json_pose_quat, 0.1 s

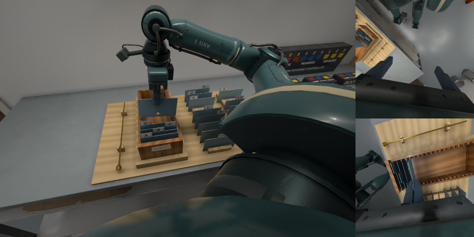R 398 -289 206, 5 8 -100, 82 -58 -1, 1. L 311 167 513, 0 0 -100, 0 100 0, 110. Base. Head -46 44. Camera 86 -59 498, 49 -52 -70, -72 -69 0
{"right": {"position": [0.398, -0.289, 0.206], "rotation": [0.024, -0.887, -0.459, -0.042], "gripper": 0.001}, "left": {"position": [0.311, 0.167, 0.513], "rotation": [0.001, -0.001, 1.000, 0.001], "gripper": 0.110}, "base": [0.000, 0.000, 0.000], "head": [-0.808, 0.773]}

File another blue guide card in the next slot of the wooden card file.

{"right": {"position": [0.402, -0.284, 0.177], "rotation": [0.025, -0.887, -0.459, -0.044], "gripper": 0.000}}
